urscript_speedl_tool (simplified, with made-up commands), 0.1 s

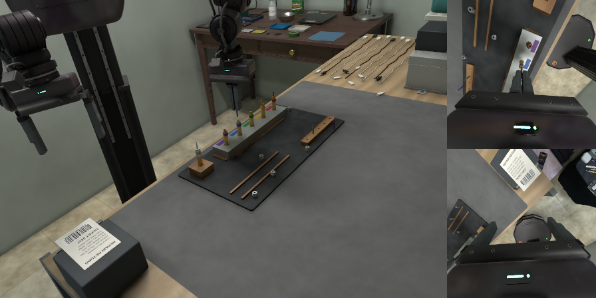R -348 319 594, 12 99 -13, -98 10 -15, 110. L -20 412 853, 0 100 0, -90 0 44, 2. Base. Camera 539, -7 54 84, 99 13 0

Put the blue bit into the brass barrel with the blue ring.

right: speedl(in_tool([0.000, 0.000, 0.000, 0.00, 0.00, 0.00]), a=5)
right: rq_move(0)
left: speedl(in_tool([0.003, -0.002, 0.018, 0.00, 0.00, 0.00]), a=5)
left: rq_move(255)
set_base([0.000, 0.000, 0.00])
